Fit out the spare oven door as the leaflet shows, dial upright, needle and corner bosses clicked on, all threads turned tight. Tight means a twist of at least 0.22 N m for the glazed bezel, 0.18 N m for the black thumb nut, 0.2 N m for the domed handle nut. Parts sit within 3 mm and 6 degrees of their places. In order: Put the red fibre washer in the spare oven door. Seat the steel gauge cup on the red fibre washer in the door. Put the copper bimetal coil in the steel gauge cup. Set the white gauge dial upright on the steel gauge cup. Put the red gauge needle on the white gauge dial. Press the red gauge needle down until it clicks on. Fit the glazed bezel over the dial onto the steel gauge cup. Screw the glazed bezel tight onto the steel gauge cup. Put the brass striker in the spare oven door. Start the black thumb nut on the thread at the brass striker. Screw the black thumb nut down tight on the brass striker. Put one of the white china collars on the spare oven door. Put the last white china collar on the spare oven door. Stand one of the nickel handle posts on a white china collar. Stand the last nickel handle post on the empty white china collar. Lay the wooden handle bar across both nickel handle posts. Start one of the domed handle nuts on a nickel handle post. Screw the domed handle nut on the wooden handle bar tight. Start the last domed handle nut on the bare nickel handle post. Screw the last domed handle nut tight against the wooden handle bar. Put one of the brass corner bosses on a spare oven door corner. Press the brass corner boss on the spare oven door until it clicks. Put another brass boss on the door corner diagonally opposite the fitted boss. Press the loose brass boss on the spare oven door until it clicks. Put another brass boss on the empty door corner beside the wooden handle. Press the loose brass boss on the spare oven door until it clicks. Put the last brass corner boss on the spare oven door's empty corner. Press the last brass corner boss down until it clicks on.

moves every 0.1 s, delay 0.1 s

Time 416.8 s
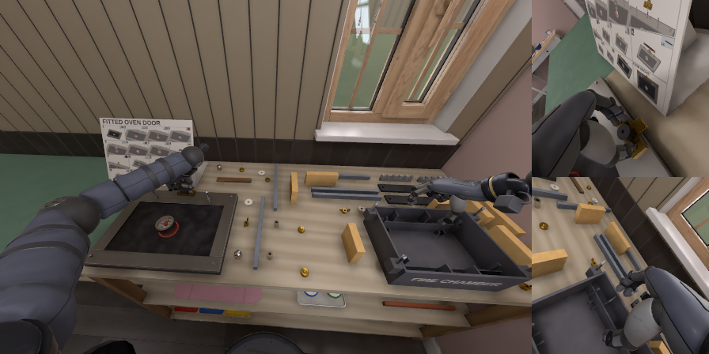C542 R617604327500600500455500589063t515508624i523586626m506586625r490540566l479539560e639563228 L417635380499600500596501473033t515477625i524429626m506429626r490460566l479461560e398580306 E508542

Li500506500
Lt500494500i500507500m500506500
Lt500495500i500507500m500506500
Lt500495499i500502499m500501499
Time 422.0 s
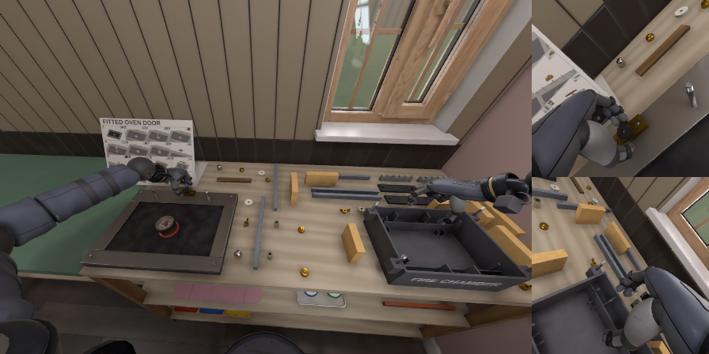C542 R617604327500600500455500589063t515508624i523586626m506586625r490540566l479539560e639563228 L417636380500600500482500402034t515477624i524429625m507429625r490459566l479460559e377573285 E508542

L501499501500457500500
L501500502500454500500
L500500502500452500500
L500500501500450500500e528512529
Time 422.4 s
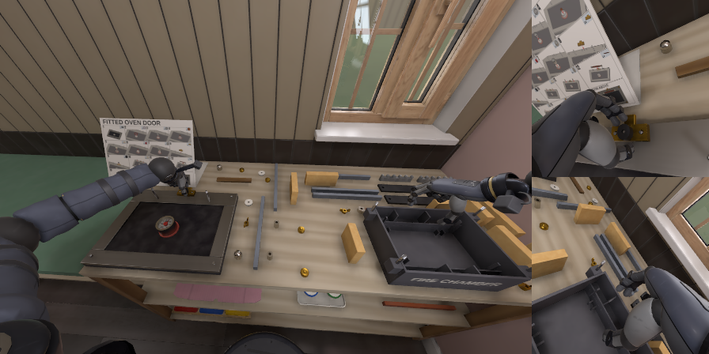C542 R617604327500600500455500589063t515508624i523586626m506586625r490540566l479539560e639563228 L417636380500600500545500411034t515477624i524429625m507429625r490459566l479460559e381576290 E508542

L500500501500450500500
L501500501499450501500
L501501500499458501500
L501500500499477500500
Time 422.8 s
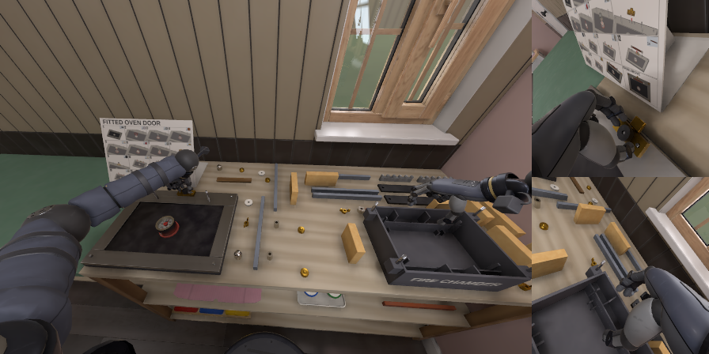C542 R617604327500600500455500589063t515508624i523586626m506586625r490540566l479539560e639563228 L417636381500600501593500463034t515477624i524429625m507429625r490459566l479460559e394582301 E508542

hold
L499500499499499500500
hold
hold
